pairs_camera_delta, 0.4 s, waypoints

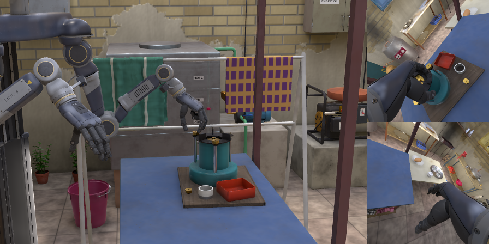R -251 78 1288, 0 97 26, 88 12 -46, 96, tips 15 -12 123, 21 106 124, 4 106 125, -13 107 122, -28 104 102. L 35 24 1838, 0 97 25, -97 -6 24, 38, tips 15 -20 124, 24 -73 125, 6 -74 126, -10 -41 66, -21 -39 60. Base. Camera 735, -1 -97 -26

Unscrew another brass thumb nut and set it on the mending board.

R: rotation rx=+0.0 ry=+0.0 rz=+0.0 | L: position x=+6 y=-14 z=+40 rotation rx=+0.1 ry=+24.1 rz=+6.5 grip=+1 thumb thumb_x=+0 thumb_y=+0 thumb_z=+0 index index_x=+0 index_y=+0 index_z=+0 middle middle_x=+0 middle_y=+0 middle_z=+0 little little_x=+0 little_y=+0 little_z=+0 | base forward=+0 left=+0 turn_left=+0.0
